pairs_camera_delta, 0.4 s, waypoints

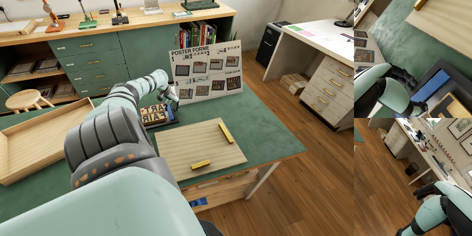R 475 333 235, 3 68 73, 88 -37 31, 81, tips 13 -10 103, 18 89 104, 3 90 105. L -35 -46 919, -24 72 66, -93 2 -36, 34, tips 12 -16 105, 18 -63 105, 3 -62 105. Base. Head 61 46. Camera 1475, -3 -68 -73

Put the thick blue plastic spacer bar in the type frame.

R: position x=-1 y=-1 z=+0 rotation rx=+0.1 ry=+0.0 rz=+0.0 | L: position x=-22 y=+6 z=-3 rotation rx=-1.1 ry=-3.0 rz=+3.0 grip=-2 thumb thumb_x=+0 thumb_y=-1 thumb_z=+0 index index_x=+0 index_y=+1 index_z=+0 middle middle_x=+0 middle_y=+2 middle_z=+0 | base forward=+0 left=+0 turn_left=+0.0
